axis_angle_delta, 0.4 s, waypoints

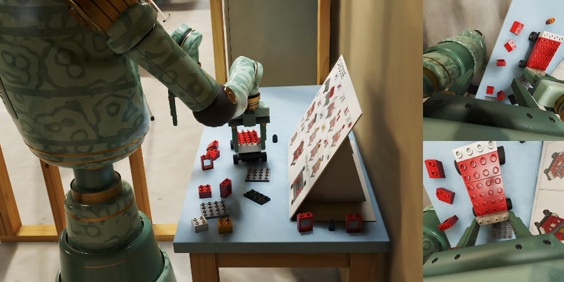R 424 -12 799, 0 0 -100, 94 -35 0, 63. L 285 37 895, 0 0 -100, 94 -34 0, 83. Base. Camera -141 -1210 1440, 32 85 -42, 92 -39 -8

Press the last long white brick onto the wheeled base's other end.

right position: 0.1 0.2 -0.5; rotation: 0.89 -0.44 -0.09 0.1; gripper: 5.3
left position: 0.0 0.0 0.0
base: 0.0 0.0 0.0
